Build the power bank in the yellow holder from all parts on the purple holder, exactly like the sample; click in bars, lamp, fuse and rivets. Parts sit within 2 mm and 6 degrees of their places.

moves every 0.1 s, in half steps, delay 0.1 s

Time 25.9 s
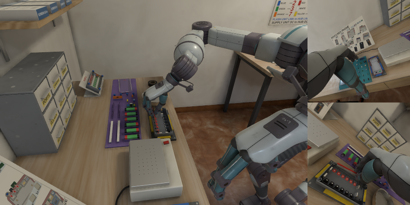C534 R498637429491599509402493483000t521548653i533567655m509567654e568574539 L546590311500600500595500531119t522514652i530370654m506370654e642579238

hold
R497510500499502496500
R496518498498504491500
R496526498
R497526500
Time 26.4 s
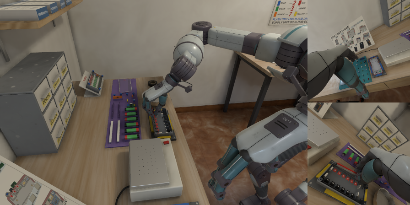C534 R498640429495600509401497484000t521548653i533567655m509567654e567575537 L546590311500600500595500532119t522514652i530370654m506370654e642579238

R501522502
R501516502
R500510500498504501500
R499504498498506501500
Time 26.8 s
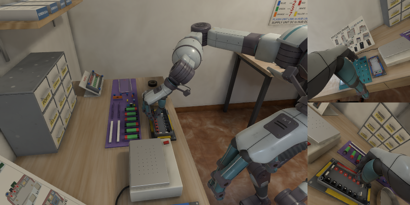C534 R498644429496600509401497484000t521548653i533567655m509567654e567576537 L546590311500600500595500531119t522514652i530370654m506370654e642579238

R499502498500506500500
R500502497500506500500
R500502497500502500500
R502502496500498500500
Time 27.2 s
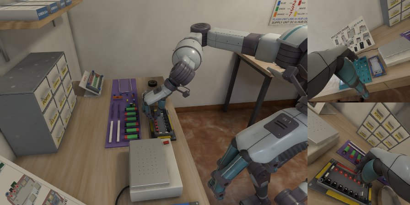C534 R498644429496600508401497489000t521548653i533566655m509567654e566577537 L546590311500600500595500532119t522514652i530370654m506370654e642579238

R502504496500496500500
hold
hold
R500500500
